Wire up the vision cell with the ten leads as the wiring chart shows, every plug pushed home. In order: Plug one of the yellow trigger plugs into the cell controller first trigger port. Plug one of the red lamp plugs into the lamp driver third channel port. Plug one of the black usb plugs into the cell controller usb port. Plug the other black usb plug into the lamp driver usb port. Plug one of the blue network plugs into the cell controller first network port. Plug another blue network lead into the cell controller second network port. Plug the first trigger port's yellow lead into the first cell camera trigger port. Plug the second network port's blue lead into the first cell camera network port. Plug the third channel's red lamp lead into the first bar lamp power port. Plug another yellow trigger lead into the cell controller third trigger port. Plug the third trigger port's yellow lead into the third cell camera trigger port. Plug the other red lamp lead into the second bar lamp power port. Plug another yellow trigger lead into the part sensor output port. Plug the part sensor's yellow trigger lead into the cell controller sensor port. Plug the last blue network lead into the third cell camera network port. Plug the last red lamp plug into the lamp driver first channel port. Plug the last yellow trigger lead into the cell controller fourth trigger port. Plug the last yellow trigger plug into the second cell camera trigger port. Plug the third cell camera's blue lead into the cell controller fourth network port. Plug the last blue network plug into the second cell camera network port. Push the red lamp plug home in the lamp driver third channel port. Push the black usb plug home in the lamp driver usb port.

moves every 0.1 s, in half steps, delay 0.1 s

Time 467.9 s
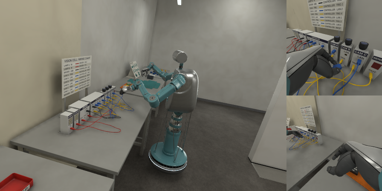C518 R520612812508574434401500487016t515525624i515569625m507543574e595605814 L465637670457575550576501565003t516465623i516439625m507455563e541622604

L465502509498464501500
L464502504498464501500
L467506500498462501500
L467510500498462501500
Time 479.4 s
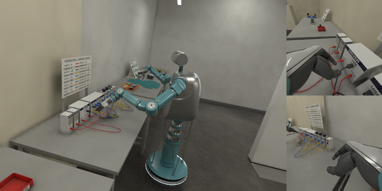C518 R509612763508574434401500488016t515525624i515569625m507543574e584605764 L430638559433570525521486597011t515472624i515435625m506456574e533615542

hold
hold
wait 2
L496508501
L491516504
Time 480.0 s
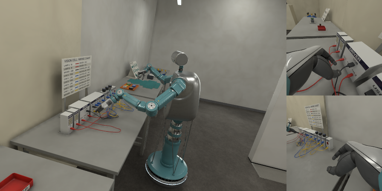C518 R509612763508574434401500487016t515525624i515569625m507543574e584605764 L430640559433570525521486597011t515472624i515435625m506456574e533616542

L484522505
L480526506
L480528506
L481528508
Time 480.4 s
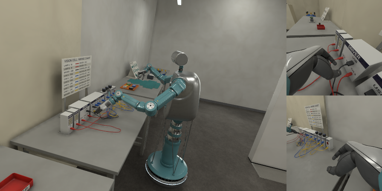C518 R509612763508574434401500487016t515525624i515569625m507543574e584605764 L427645560433570525521486597011t515472624i515435625m506456574e532617545

L481528510
L480528513
L481528515
L479526516
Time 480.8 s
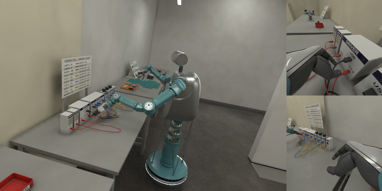C518 R509612763508574434401500487016t515525624i515569625m507543574e584605764 L423651562434570525521486597011t515472624i515435625m506456574e529618551

L478524514
L477524513
L477520513
L481516510
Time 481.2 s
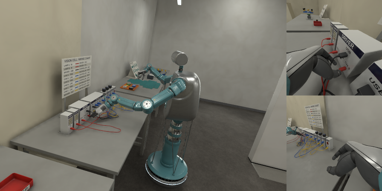C518 R509612763508574434401500487016t515525624i515569625m507543574e584605764 L418656565433570525521486597011t515472624i515435625m506456574e526618557

L484510508
L490508507
L493504504
hold
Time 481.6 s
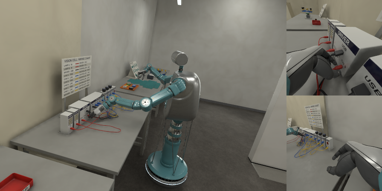C518 R509612763508574434401500487016t515525624i515569625m507543574e584605764 L415658566433570525521486597011t515472624i515435625m506456574e523617562

Lm499500500
Lt500497500i500502500
L500502500t500495500i500504500
hold
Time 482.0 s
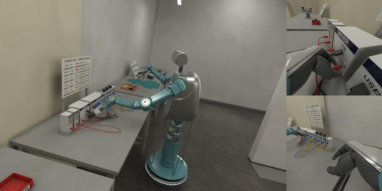C518 R509612763508574434401500487016t515525624i515569625m507543574e584605764 L415659567433570525521486597010t515470624i515436625m506456574e523616563

Lt500501500i500501500m501500500
Lt501493498i501507498m501500499
Lt502484495i503515495m501500497
Lt502476491i504522491m500500497
